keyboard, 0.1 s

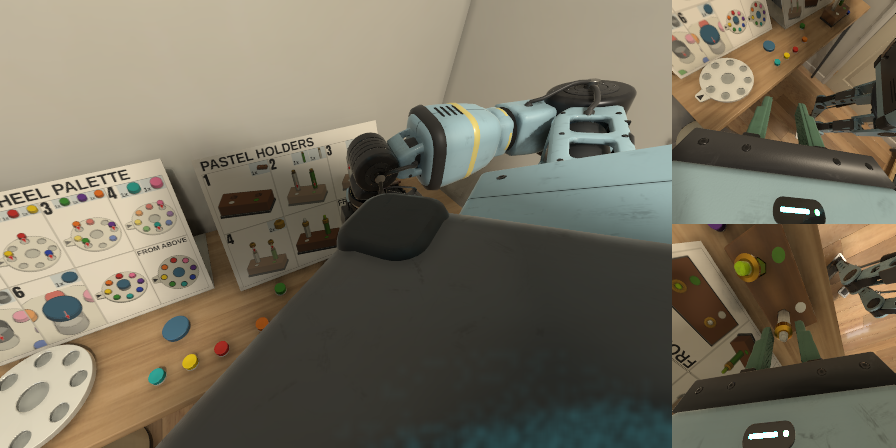R 56 437 359, 0 100 0, 25 0 -97, 31. L -448 299 -124, 39 63 67, 87 -2 -49, 34. Base. Head -54 46. Camera 548, 0 72 70, 100 0 0

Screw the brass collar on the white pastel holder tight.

R> q12
